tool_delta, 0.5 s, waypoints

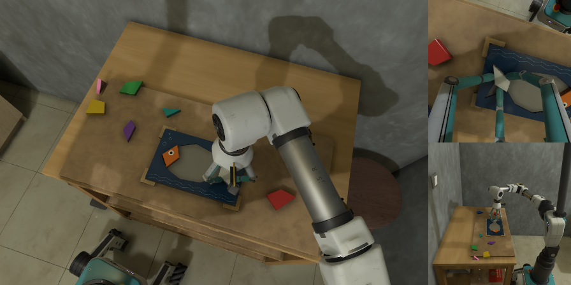R 53 696 216, 1 100 -1, -86 1 51, 27, tips 0 -19 199, 18 10 199, -17 11 199. Base. Camera 734, 2 92 40, 100 -3 0

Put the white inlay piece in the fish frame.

R500500500500500500504t500498500i501501500m499501500 B500500500
